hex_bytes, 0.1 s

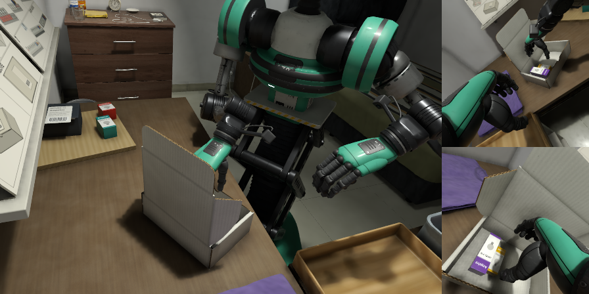R 26 521 558, -2 99 -12, -65 -10 -76, 82, tips 15 -2 124, 21 95 125, 4 96 125, -12 97 122, -28 97 106. L 290 412 506, -17 98 5, 95 15 27, 57, tips 15 -11 124, 22 -84 126, 4 -83 126, -12 -83 121, -28 -85 109. Base. Camera 1402, 6 56 83, 99 -11 0

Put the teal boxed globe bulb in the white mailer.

8008008008008008002468008008008008008008008008008008008008008008007FE7FE805800800800681800800800800800800800800800800800800800800800800800800
